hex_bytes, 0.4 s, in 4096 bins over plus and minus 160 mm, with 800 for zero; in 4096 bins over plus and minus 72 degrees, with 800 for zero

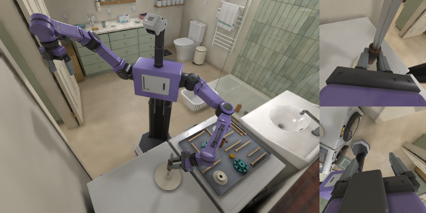R -475 442 687, 0 100 0, -97 0 22, 94. L 94 839 393, -85 53 5, 7 0 100, 27. Base. Camera 1022, 3 70 71, 100 -4 0

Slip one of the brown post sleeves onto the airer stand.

800800800800800800000597804983800800800D18800800800
